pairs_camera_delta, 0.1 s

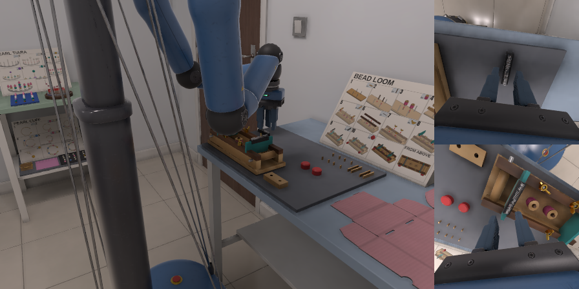R 166 -64 1090, 3 92 39, -92 -13 36, 32. L 195 -82 1369, 3 92 39, 89 -20 41, 29. Base. Camera 515, -2 -92 -39

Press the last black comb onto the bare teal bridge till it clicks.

R: position x=+8 y=-3 z=+3 rotation rx=-0.2 ry=-8.1 rz=-3.4 | L: position x=+0 y=+0 z=+0 | base forward=+0 left=+0 turn_left=+0.0
